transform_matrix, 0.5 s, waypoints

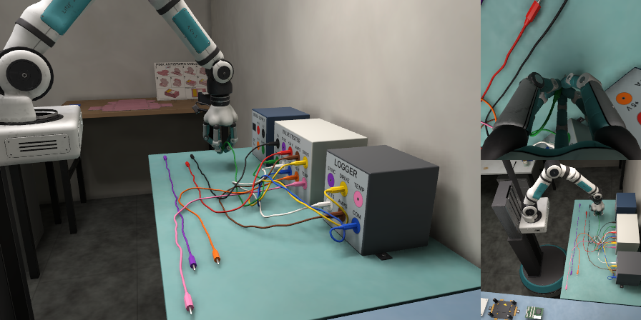R 576 139 70, 5 12 -99, 95 -30 1, 6, tips 0 -11 142, 12 -4 144, 6 7 142, -5 13 144, -13 -7 144. Base. Camera 217 -1003 393, 33 90 -29, 94 -35 -1
matrix: 0.297 0.954 0.047 0.576 0.946 -0.301 0.122 0.139 0.131 0.008 -0.991 0.070; gripper: 0.006; thumb: 0.000 -0.011 0.142; index: 0.012 -0.004 0.144; middle: 0.006 0.007 0.142; ring: -0.005 0.013 0.144; little: -0.013 -0.007 0.144
base: 0.000 0.000 0.000

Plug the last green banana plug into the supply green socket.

matrix: 0.616 0.728 0.301 0.577 0.715 -0.677 0.176 0.143 0.332 0.107 -0.937 0.104; gripper: 0.000; thumb: 0.000 -0.001 0.137; index: -0.004 0.002 0.133; middle: -0.003 -0.004 0.133; ring: 0.001 -0.007 0.131; little: 0.004 0.005 0.132
